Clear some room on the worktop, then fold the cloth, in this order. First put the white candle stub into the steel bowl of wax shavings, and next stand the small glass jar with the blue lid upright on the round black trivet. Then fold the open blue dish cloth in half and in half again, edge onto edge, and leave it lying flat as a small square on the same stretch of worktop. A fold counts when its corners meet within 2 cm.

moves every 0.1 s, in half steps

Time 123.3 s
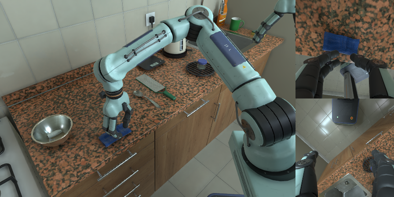C539 R643590467500600500400500507152t500408677i515590678m485590678e694518394 L468648390502600502558497581030t500527677i515474678m485474678e542560432

L508490553508520493500
L508496546509516494500
L504498537507512495500
L502498521503508497500
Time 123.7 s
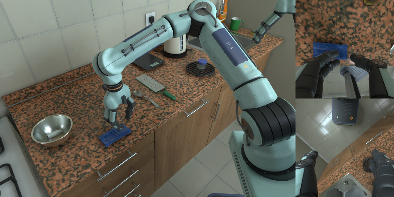C539 R643590467500600500400500507152t500408677i515590678m485590678e694518394 L470647400507600507567490574030t500527677i515474678m485474678e543556430

hold
hold
hold
Le499514509
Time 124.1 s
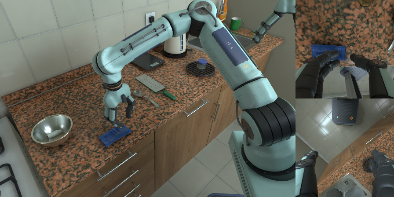C539 R643590467500600500400500507152t500408677i515590678m485590678e694518394 L470647401507599507568490572030t500527677i515474678m485474678e544555430

Le499530520
Le499540524
Le498544522
Le497544520
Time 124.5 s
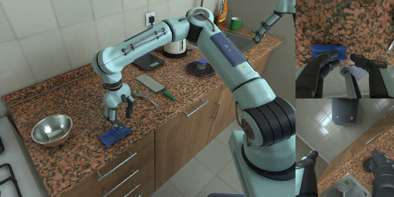C539 R643590467500600500400500507152t500408677i515590678m485590678e694517394 L470647400507600507568490572030t500527677i515474678m485474678e543563434

Le495546519
Le495546519
Le493546516
L502502499e494542513
